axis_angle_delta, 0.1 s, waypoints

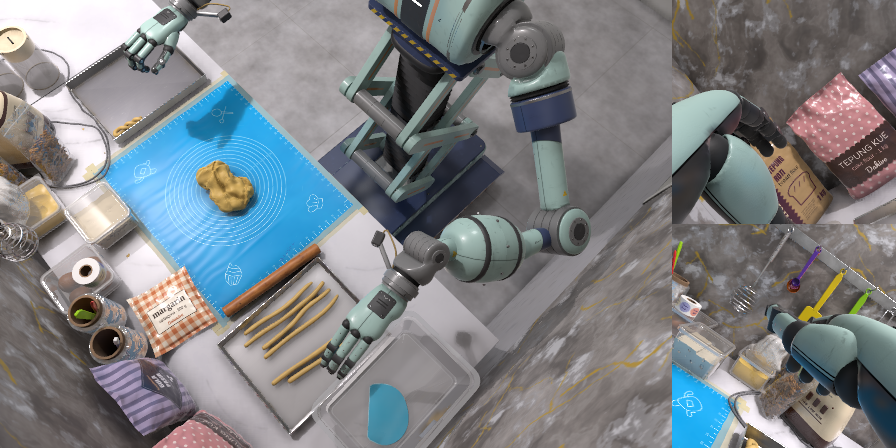R 553 -358 156, 56 6 -82, 82 8 57, 0, tips 64 95 80, 23 80 105, 5 84 111, -14 78 106. L 663 377 197, 62 12 -77, -77 -7 -63, 80, tips 15 1 124, 21 -94 125, 4 -94 125, -12 -95 122. Camera 730 434 1063, -23 -25 -94, -73 68 0

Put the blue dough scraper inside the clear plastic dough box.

done
